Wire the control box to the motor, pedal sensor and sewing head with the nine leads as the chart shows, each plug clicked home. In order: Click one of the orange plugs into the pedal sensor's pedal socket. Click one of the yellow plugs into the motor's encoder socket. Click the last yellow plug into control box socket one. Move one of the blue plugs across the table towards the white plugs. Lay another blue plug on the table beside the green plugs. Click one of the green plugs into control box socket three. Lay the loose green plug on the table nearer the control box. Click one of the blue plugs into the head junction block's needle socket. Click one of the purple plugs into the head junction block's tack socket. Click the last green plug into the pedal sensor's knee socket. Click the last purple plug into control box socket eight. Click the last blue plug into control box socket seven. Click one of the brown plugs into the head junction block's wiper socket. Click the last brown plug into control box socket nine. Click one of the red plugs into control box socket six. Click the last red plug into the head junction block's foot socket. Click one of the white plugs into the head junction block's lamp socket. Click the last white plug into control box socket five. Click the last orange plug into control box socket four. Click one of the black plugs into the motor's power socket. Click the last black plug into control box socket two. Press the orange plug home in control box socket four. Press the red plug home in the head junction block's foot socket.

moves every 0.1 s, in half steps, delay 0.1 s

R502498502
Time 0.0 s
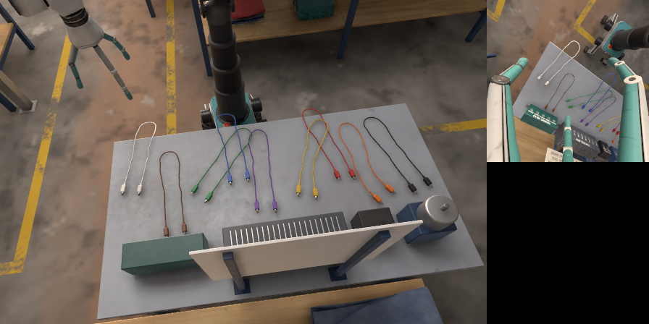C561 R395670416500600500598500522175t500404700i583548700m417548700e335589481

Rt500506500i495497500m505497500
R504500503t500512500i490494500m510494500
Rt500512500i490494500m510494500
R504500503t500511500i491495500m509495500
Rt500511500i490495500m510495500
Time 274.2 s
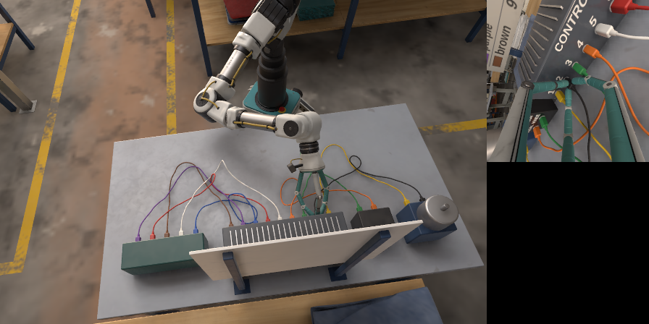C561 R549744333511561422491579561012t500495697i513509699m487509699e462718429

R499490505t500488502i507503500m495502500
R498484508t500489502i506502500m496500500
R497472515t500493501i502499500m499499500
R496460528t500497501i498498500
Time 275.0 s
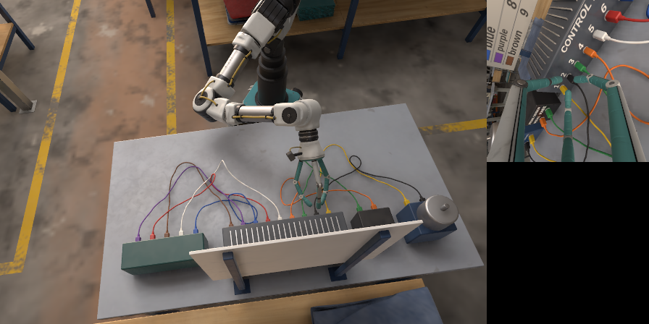C561 R548736341511561422491579561028t500480700i518510699m483511699e461719431

R487450600e488508514
R488462602e489512516
R488474593
R490480578
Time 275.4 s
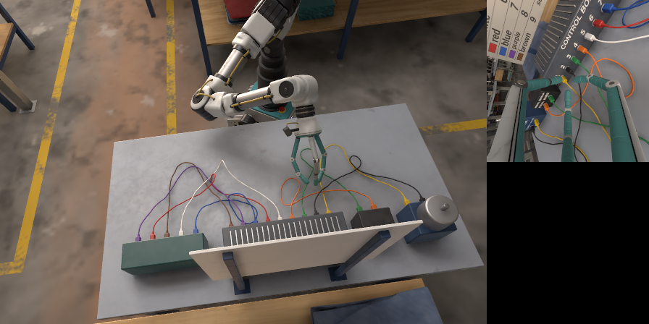C561 R546727357511561422491579560028t500480700i518510699m483510699e458720433

R494488550
R496494525
hold
hold
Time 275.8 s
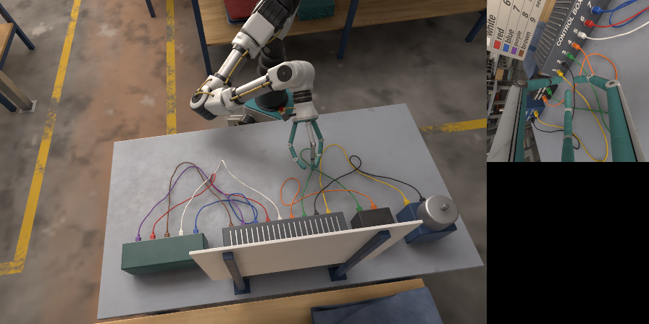C561 R545725367511561422491579560028t500480700i518510699m483510699e458721434

hold
R497476499
R495458491
R482452466
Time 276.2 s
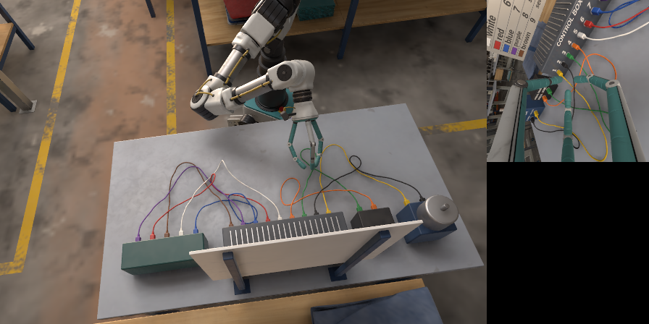C561 R544723367511561422491579561028t500480700i518510699m483510699e458721434

R468464438500502500500
R456492414
R450520404e485520525
R449542402499502498500e483524531
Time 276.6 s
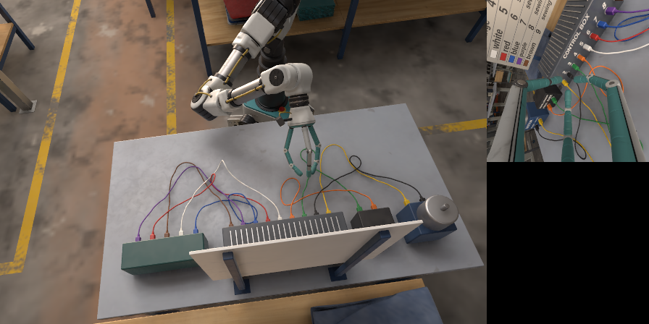C561 R539719356510562422492579561028t500480700i518510699m483510699e458720433

R450554407
R456564417497502499500
R464572431498502501500
R475570454
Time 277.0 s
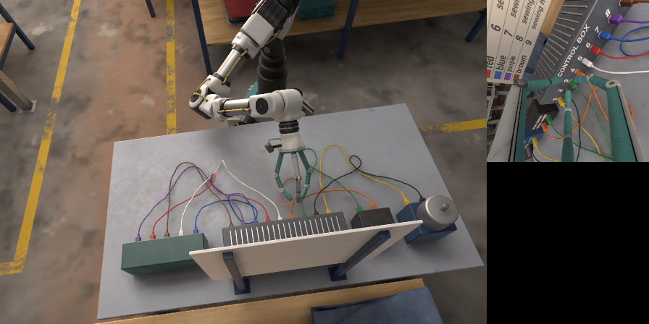C561 R531729339510562422493579561028t500480700i518510699m483510699e456724438

R486560476
R493536492
hold
hold
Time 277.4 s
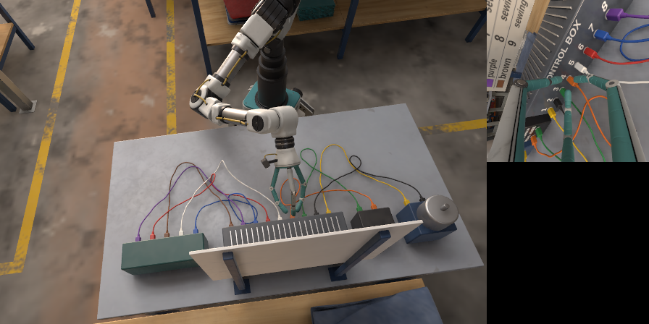C561 R528739334509562422493579561028t500480700i518510699m483510699e455728441

hold
R501512497
R503524489t500503500i498499500m502498500
R503534485t500505500i496498500m504497500
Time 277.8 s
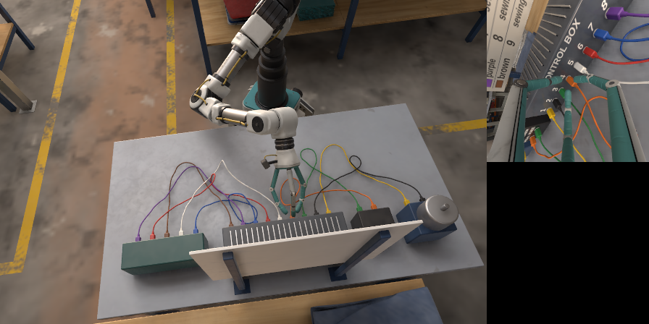C561 R528740334509562422493579561028t500480700i518510699m483510699e455728441

R504530486t500505500i496498500
R500518493t500505500i496498500m504498500
Rt500505500i496498500m504498500
Rt500505500i496498500m504498500
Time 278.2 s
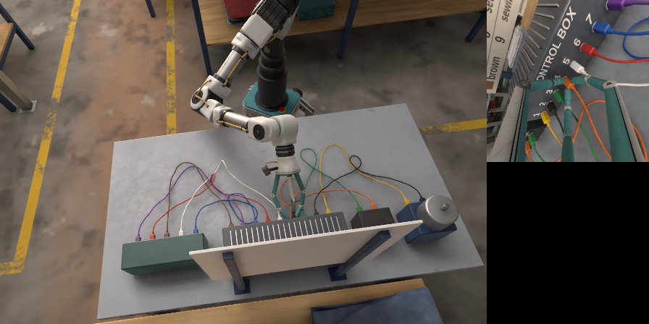C561 R529745331509562422493579561017t500486700i513508699m487507700e456729442

R499498503t500505500i501500500m500500499
Rt500502499i498499499m503499499
Rt500509497i488493496m512493496
Rt500508497i489494497m511494497
Rt500509497i489494496m512494496
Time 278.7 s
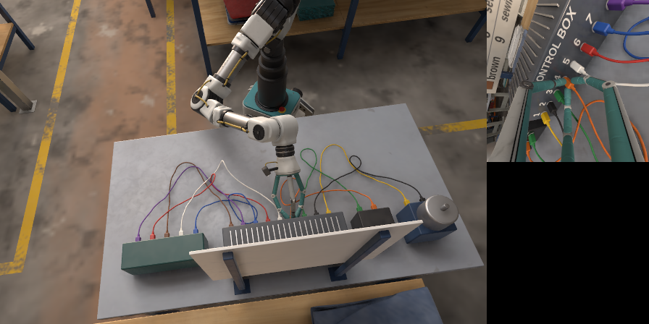C561 R529746331509561422493579561012t500490699i512506699m488506699e456730442

Ri488494495m513494495
Rt500510497i486493495m514493495
R500496500t500511496i485492494m516492494
R500494496t500512495i484491493m517491493
R498494492t500513495i482491493m518490493
R497494490t500513495i481490492m519489492
R498494492t500513495i480489491m521488491
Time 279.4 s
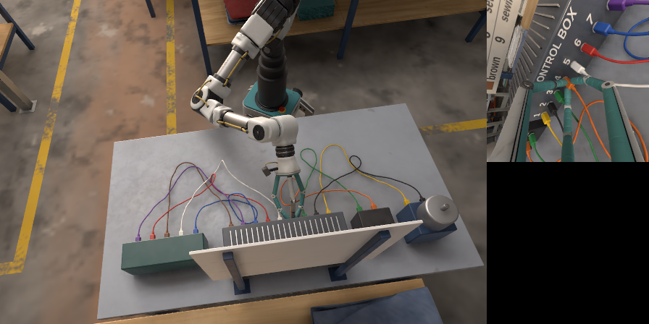C561 R529745331509562422493579561009t500493698i511507699m489506699e456729441

R500494493t500513495i479487491m523488490
R503496494t500513495i477486490m524487489
R506498494t500514495i476485489m526486488
R502500496i474485488m527485488
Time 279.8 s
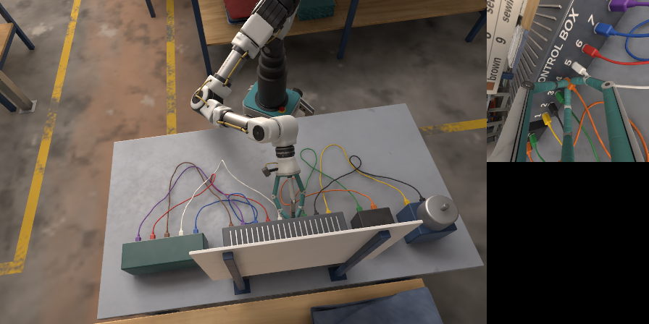C561 R529745330509562422493579561007t500495697i511507699m489506699e456729441

R500500496t500515494i473485487m528485487
Rt500516493i471484486m529484486
Rt500517493i470484485m530484485
Rt500518492i468483484m532483484
Ri467483483m533482483
R498500497t500519492i466482483m534482483
hold
R498500501t500517493i468484485m532484484
R500500507t500513495i476488490m524488489
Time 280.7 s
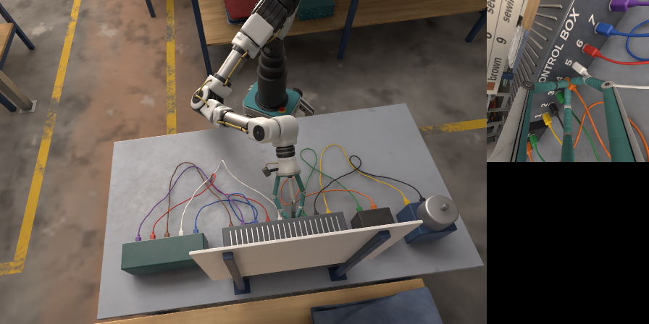C561 R529745330509562422493579561006t500496697i511506699m489506699e456729441

R500498507t500504498i492496497m508496497
R500498507t500499500i500501500m500501500
Ri501501500m499501500
Rt500499500i501502500m499502500
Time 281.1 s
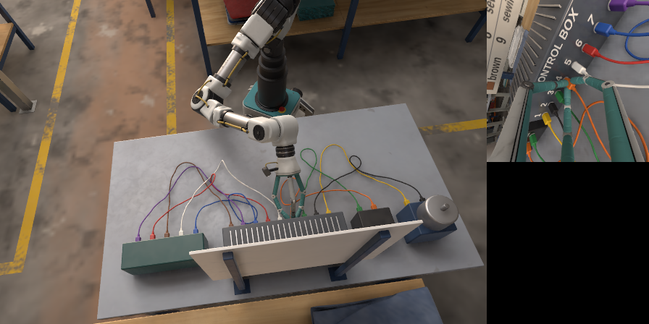C561 R529745331509561422493579561009t500494697i512506699m488506699e456729441

Rt500499500i501502500m499502500
Rt500493500i504503500m496503500
Rt500488501i506504500m495503500
Rt500488502i504503500m496502500
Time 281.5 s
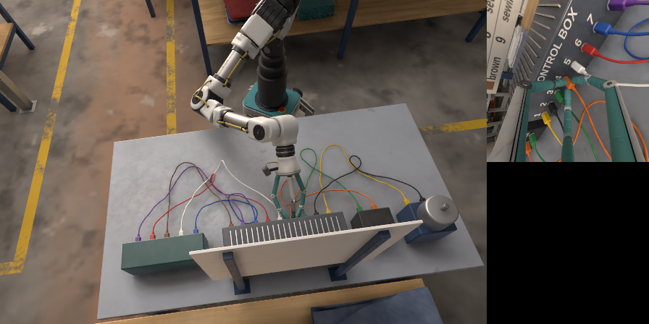C561 R529745331509562422493579561018t500489697i515508699m485508699e456729441

Rt500494502
Rm499501500
Rm499501500
hold
Rt500499500
R498496504i501501501m499501500
R499490505
R498482508m498501501
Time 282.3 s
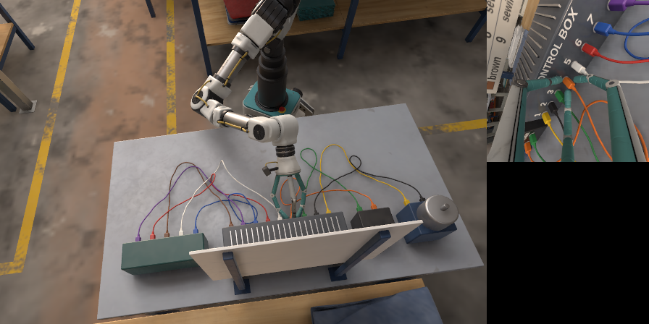C561 R529745331509562422493579561027t500480699i518510699m483510699e456729441

R495464508m499501500e496486493
R486446504m501500500
R458434499i499499500m501499500
R425432495
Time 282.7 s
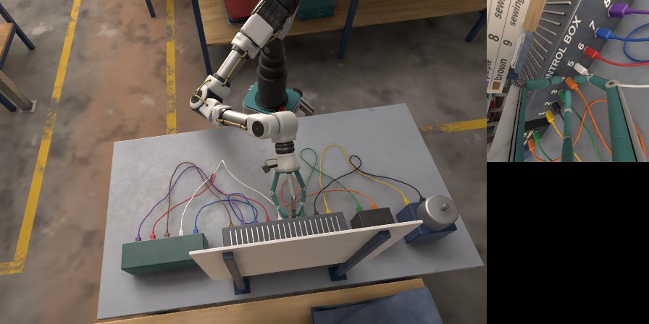C561 R528740332509561422492579561029t500479699i518511700m482511699e455728441

R395448492
R377468491
R369484491
R367492490
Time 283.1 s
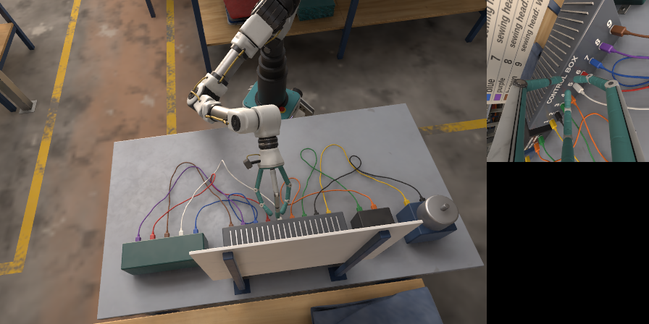C561 R513731330510562422492579561028t500479699i517510700m482510700e452728445

R367494490
R367496490
R367494490
R367494490
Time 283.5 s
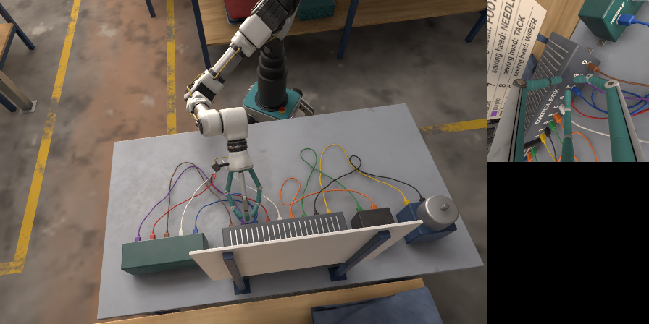C561 R490731328510562422492579561028t500479699i517510700m482510700e448732454

R367496490
R367496490
R365496491
R367494490
